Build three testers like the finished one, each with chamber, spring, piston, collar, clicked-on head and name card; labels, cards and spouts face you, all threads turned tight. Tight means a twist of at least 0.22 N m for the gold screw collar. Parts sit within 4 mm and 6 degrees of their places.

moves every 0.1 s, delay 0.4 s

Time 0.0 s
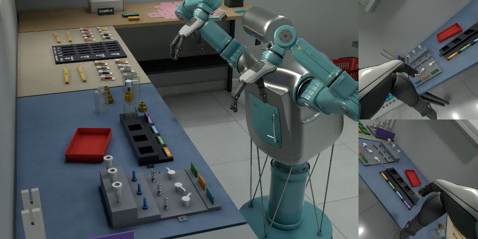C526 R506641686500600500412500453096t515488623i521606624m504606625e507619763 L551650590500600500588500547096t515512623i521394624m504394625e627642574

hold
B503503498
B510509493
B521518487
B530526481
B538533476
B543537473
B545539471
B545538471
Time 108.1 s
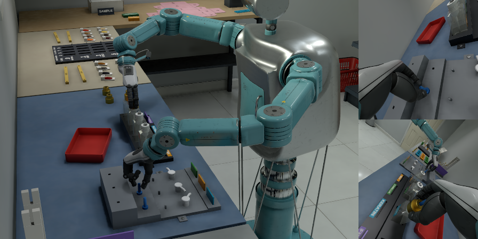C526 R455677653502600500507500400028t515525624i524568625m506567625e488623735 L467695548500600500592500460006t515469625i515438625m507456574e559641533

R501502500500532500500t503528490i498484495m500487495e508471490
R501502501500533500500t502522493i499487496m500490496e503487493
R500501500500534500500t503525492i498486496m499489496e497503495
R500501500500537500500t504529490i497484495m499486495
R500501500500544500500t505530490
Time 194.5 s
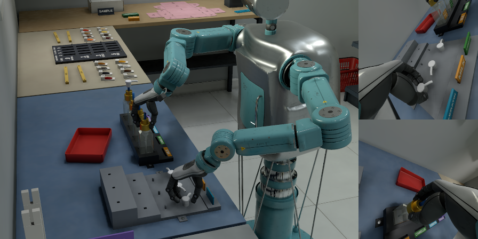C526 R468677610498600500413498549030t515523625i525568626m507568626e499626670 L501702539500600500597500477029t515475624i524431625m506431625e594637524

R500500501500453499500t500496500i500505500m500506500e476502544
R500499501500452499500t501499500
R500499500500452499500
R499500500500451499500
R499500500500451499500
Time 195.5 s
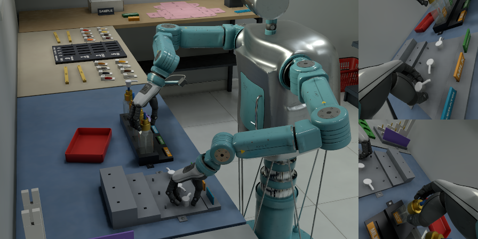C526 R468677610500600499428500431043t515518624i524576626m507576626e486629699 L501704539500600500597500477029t515475624i524431625m506431625e593638524

R500501499500452500500e504509476
R500500499500452500500 Li501500500
R500499499500458501500
R501500499500468501500
R500501500500474501500e513489463
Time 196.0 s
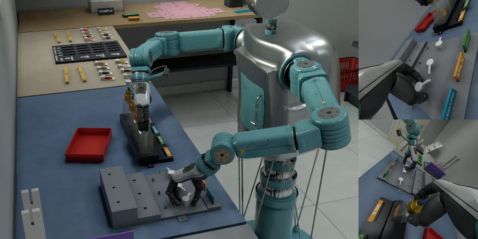C526 R468677610501600500505500400043t515518624i524576626m507576626e486636703 L501704539500600500597500477030t515476624i523431625m506431625e593638524

R500501500501476500500
R499499500500484501500
R500500500500493501500
hold
hold
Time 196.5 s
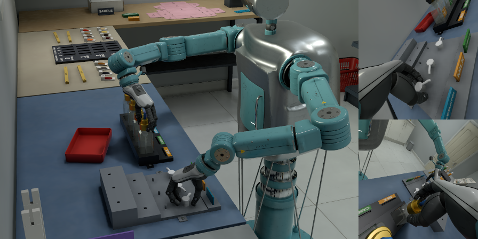C526 R468677610500600500564500423043t515518624i524576626m507576626e491635684 L501704539500600500597500477030t515476624i524431625m506431625e593638524

Rt500503500i500497500m500498500
Rt500506500i500494500m500494500
Ri500494500
R499500500t500505500i500494500m500494500
Rt500504500i500494500m500494500
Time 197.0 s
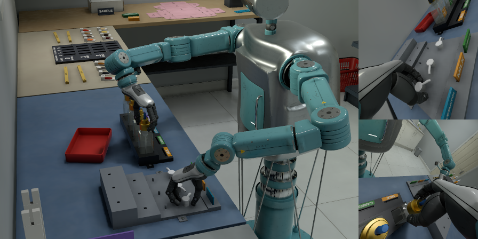C526 R468677610500600500572500430043t515518624i524576626m507576626e496633675 L501704539500600500597500477029t516475624i524431625m506431625e593638524

Rt499500500i500498500m500499500
Rt500510497i499495498m499496498
Rt502523494i498490497m499491496
R500500500500501500500t503532489i498485495m499486494
R500500500500508500500
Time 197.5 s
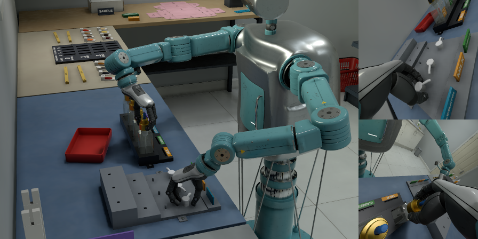C526 R468677609500600500572500430031t515522625i524568626m507569626e496632674 L501704539500600500597500477029t516475624i524431625m506431625e593638524

R499500500500516500500t503530489i498483495m500485494e482502535 Lt499500500
R499500501500521500500
R500500501500523499500
R500500500499529500500
R500500500500539500500t505527491i496486496m499486495
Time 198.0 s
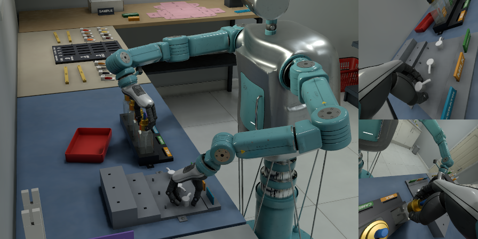C526 R468677609499600500566501425027t515526624i525567625m506568625e494633678 L501704539500600500597500477029t516475624i524431625m506431625e593638524

R500500501500545500500t505521494i497489497m499489496e493481535
R501500500499545500500t506524492i497487496m499488495
R502500500499543500500t506529490i497485495m499486495
R501500500499542499500t505531489i497484495m499485494
R500500500499543499500e504482494
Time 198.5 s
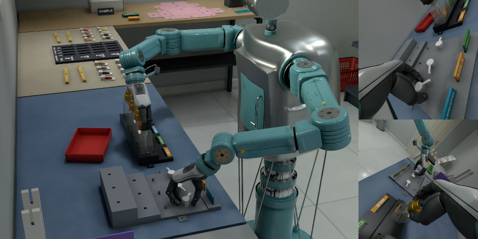C526 R468677610499600501515501401027t514525624i525567625m507568625e486632697 L501704539500600500597500477029t515475624i524431625m506431625e593638524

R500500499500546500500
R500500499500548500500
R500500499500549500500
R500500500500550500500
R500500500499550501500
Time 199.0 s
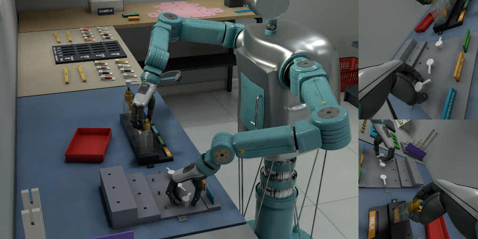C526 R468677610500600500441500419027t515526624i524567625m506568625e487620703 L501704539500600500597500477029t515475624i524431625m506431625e593638524

R500499499499549501500e513520459
R500500499500549500500e515532458
R500501500501547500500
R501501501501531500500 Lt501500500
R502500501500512501500 Li499500500
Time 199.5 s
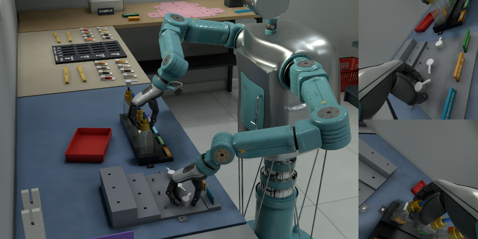C526 R468677610500600500400500496027t515526624i524567625m506568625e492617686 L501704539500600500597500477029t515475624i524431625m506431625e593637524

hold
hold
hold
Rt504525492i498486496m500488496
R499501500t501510498i499495499m500495499 Lt499500500i501500500
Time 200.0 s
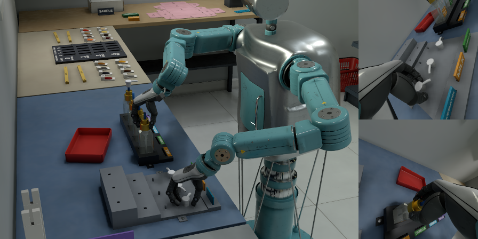C526 R468677610500600500413500549027t515526624i524567625m506568625e499626670 L501704539500600500597500477029t515475624i524431625m506431625e593638524

Rt500499500i500501500m500501500
Rt500499500i500501500
Rt500499500i500502500m500502500
R500500500500497500500t500499500i500502500m500502500
R500500500500481500500t500495500i500505500m500505500
R499499500500462500500t501493500i499506500m500506500
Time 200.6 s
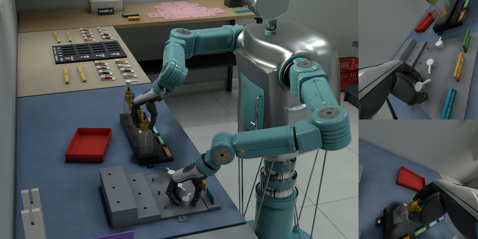C526 R468677610500600500413500549030t515523624i525568626m506569625e499626670 L501704539500600500597500477029t515475624i524431625m506431625e593638524

R499499500500453499500t501496500e476504544 Lt500501500
R500500500500451499500m501502500
R500501500500451500500
R500499500500451500500
R500500500500452500500e491506536
